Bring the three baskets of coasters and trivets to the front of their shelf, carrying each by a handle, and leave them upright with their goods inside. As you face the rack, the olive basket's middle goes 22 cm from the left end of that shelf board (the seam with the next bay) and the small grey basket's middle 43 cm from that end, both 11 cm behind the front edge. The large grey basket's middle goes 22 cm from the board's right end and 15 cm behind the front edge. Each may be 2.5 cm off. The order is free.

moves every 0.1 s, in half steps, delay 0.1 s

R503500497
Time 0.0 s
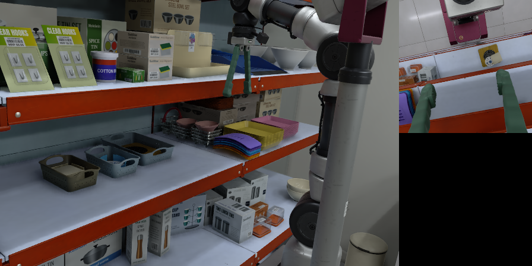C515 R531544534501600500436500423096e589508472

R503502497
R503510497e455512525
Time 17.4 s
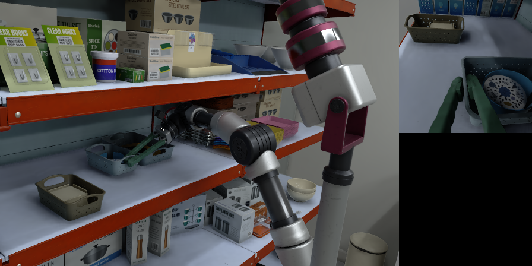C515 R450604538435549442425473561001e547573505

R503492499501500503500
R503498499
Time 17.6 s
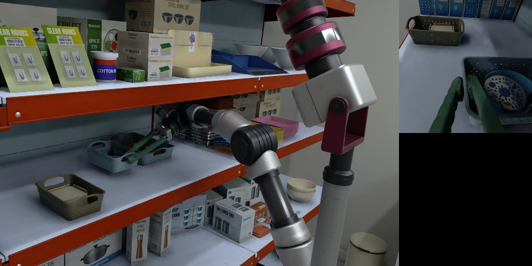C515 R450603538434548442426472561001e547573505

hold
hold
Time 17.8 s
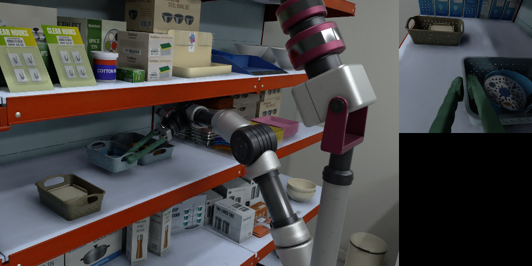C515 R450603538434548442426472561001e547573505

hold
R512500489
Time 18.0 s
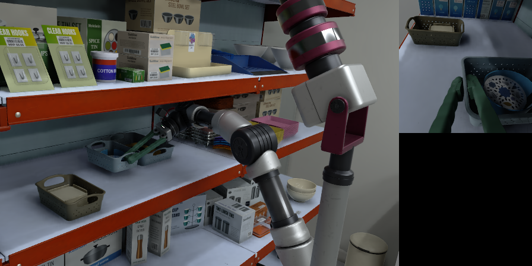C515 R450603538434548442426472561001e547573505

R524498479e484510503
R546496459
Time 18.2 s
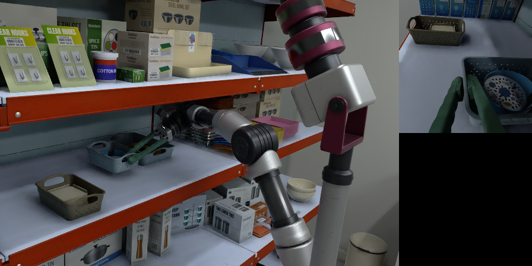C515 R451603537434548442426472561001e548572504

R560496443
R571498430
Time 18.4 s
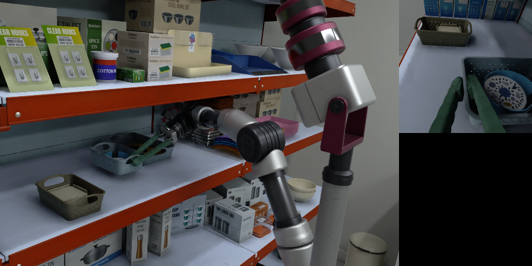C515 R456603532434547442426472561001e551569500

R569498423503498499500
R556498418
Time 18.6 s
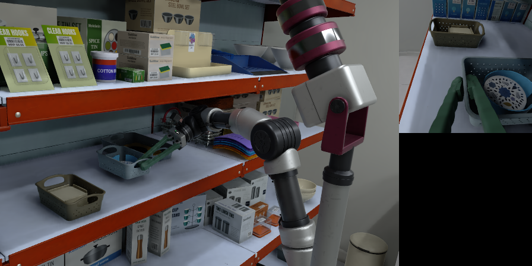C515 R464603525433547442426471561001e559564493

R539498420
R524508432
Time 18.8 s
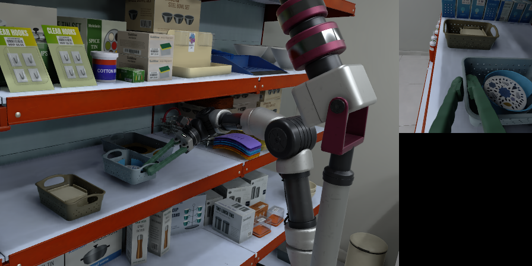C515 R469603516434548442426471561001e567561486

R513520451502498501500
R505522474
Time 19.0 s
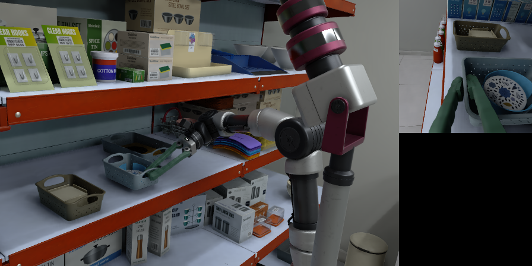C515 R471605509434548442426471560001e573560482

R503516492500500500512
R503508497
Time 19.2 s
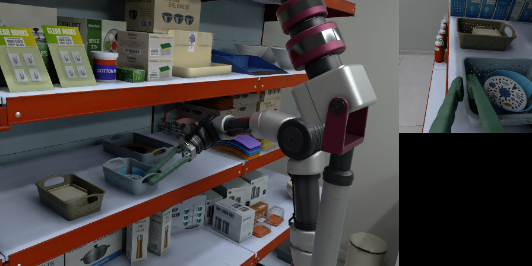C515 R471607508434548442426471560001e574559480

hold
hold
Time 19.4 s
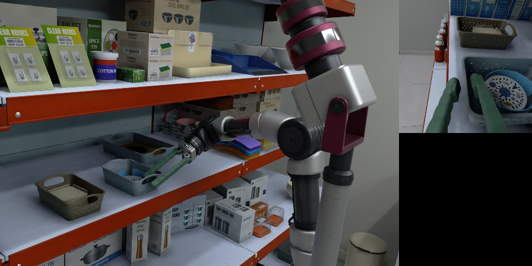C515 R471608508434548442426471560018e574559480

R503498499
hold
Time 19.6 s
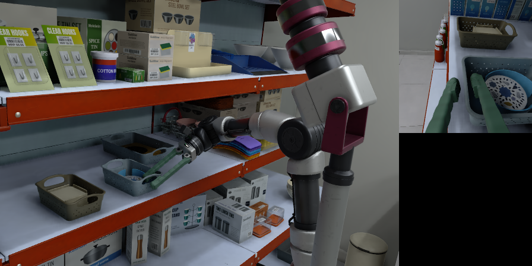C515 R471608508434548442426471560018e574559480

hold
hold
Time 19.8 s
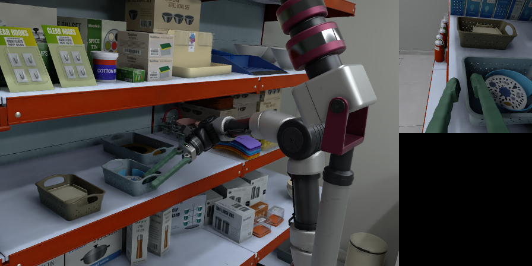C515 R471608508434548442426471560018e574559480

R504484499497504503500
R509468499493512508500
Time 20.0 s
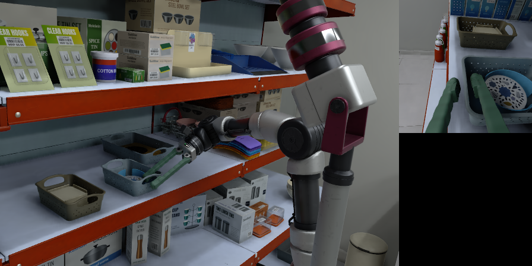C515 R471608508434548442426471560018e574559480

R513448500488520515500
R511438504485526518500
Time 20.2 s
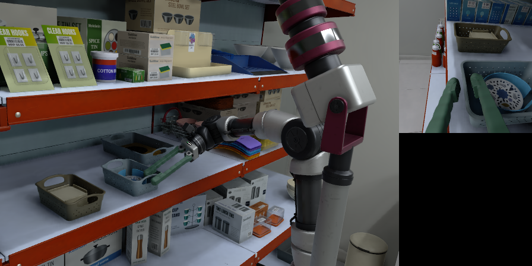C515 R471604508429543444430470565018e577559479

R486452516487532512500
R458474528488536504500
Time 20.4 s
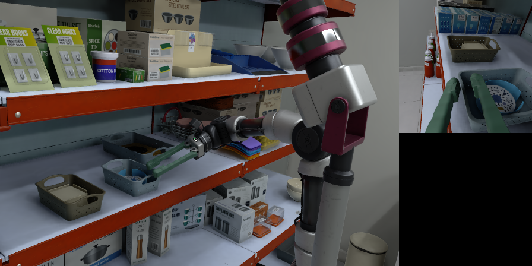C515 R472597509421535450440470574018e582558476

R445486536489536500500
R446490540491538501500
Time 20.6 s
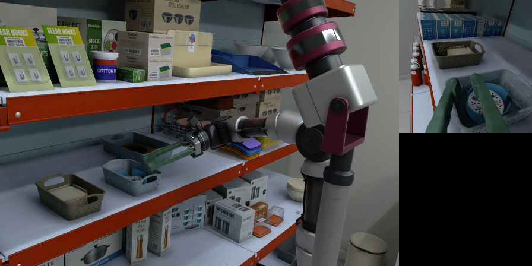C515 R466595513415533459450473583018e584558475

R453490545491538501500
R456490548491540501500
